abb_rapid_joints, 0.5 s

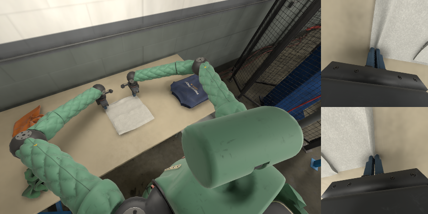R joints 82 31 -107 82 85 -68 -36, 866 -137 817, 1 0 -100, 100 0 1, 5. L joints 80 30 -103 82 83 -70 -36, 865 122 817, 0 0 -100, -100 0 0, 4. Torso joints 750. Base. Camera 113 201 1828, 43 -38 -82, -56 -83 9
T_ROB_R: MoveAbsJ [82.0,30.7,-106.8,82.2,84.9,-67.7,-36.3], vmax, fine, tool0;
T_ROB_R: g_MoveTo 5.0;
T_ROB_L: MoveAbsJ [79.8,30.0,-103.4,81.9,82.6,-70.1,-35.5], vmax, fine, tool0;
T_ROB_L: g_MoveTo 3.6;
Set_torso [749.8];
Set_base [0.0,0.0,0.0];

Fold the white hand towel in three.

T_ROB_R: MoveAbsJ [85.2,34.2,-107.3,90.9,81.1,-68.1,-30.6], vmax, fine, tool0;
T_ROB_R: g_MoveTo 6.0;
T_ROB_L: MoveAbsJ [82.5,33.2,-103.4,90.6,79.0,-70.6,-29.2], vmax, fine, tool0;
T_ROB_L: g_MoveTo 5.8;
Set_torso [751.5];
